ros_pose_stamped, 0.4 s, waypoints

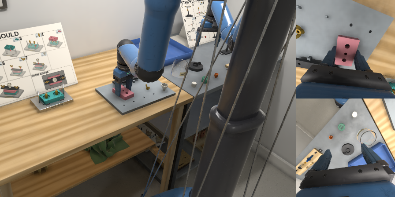R 486 -325 198, 0 0 -100, 30 96 0, 94. L 437 157 34, 0 0 -100, -31 95 0, 56. Base. Camera -693 681 844, 71 -42 -56, -45 -89 10
right_pose: {position: {x: 0.4856, y: -0.3248, z: 0.1977}, orientation: {x: -0.150, y: -0.989, z: -0.002, w: 0.000}}
right_gripper: {position: 0.0940}
left_pose: {position: {x: 0.4369, y: 0.1572, z: 0.0341}, orientation: {x: -0.159, y: 0.987, z: -0.001, w: 0.002}}
left_gripper: {position: 0.0558}
base: {forward: 0.0000, left: 0.0000, turn_left: 0.000}

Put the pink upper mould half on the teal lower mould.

right_pose: {position: {x: 0.4859, y: -0.3244, z: 0.1979}, orientation: {x: -0.150, y: -0.989, z: -0.002, w: 0.000}}
left_pose: {position: {x: 0.4371, y: 0.1574, z: 0.0443}, orientation: {x: -0.167, y: 0.986, z: -0.001, w: 0.002}}
left_gripper: {position: 0.0458}
base: {forward: 0.0000, left: -0.0001, turn_left: -0.001}
